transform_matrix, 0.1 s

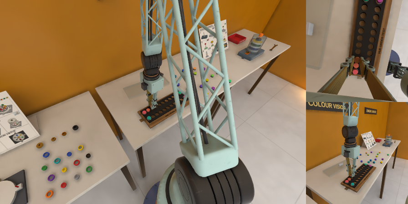R 537 -178 928, 0 -1 -100, -100 0 0, 23. Camera 44 165 1645, 53 -38 -76, -58 -81 0
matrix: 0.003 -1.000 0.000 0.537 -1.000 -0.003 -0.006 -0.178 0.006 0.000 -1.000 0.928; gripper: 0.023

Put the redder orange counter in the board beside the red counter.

matrix: 0.002 -1.000 -0.002 0.537 -1.000 -0.002 0.002 -0.178 -0.002 0.002 -1.000 0.920; gripper: 0.000
